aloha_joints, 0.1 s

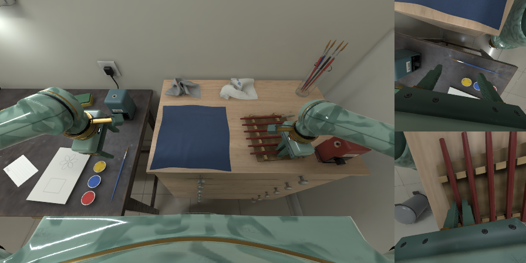R joints 51 67 -66 123 96 -99 -10, 365 -306 840, -1 0 -100, 100 8 -1, 10. L joints 50 69 -55 138 96 -109 8, 365 279 913, 18 0 -98, -98 0 -18, 79. Torso joints 318. Base. Head 0 58. Camera 143 0 1339, 53 0 -85, 0 -100 0
[0.864, 1.198, -0.965, 2.402, 1.681, -1.894, 0.132, 0.72, 0.889, 1.172, -1.155, 2.143, 1.672, -1.735, -0.181, 0.09, 0.318, 0.000, 0.000, 0.000, 0.001, 1.013]

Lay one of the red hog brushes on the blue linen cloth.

[0.864, 1.198, -0.965, 2.402, 1.681, -1.893, 0.132, 0.72, 0.904, 1.178, -1.152, 2.153, 1.694, -1.751, -0.171, 0.07, 0.318, 0.000, 0.000, 0.000, 0.001, 1.013]
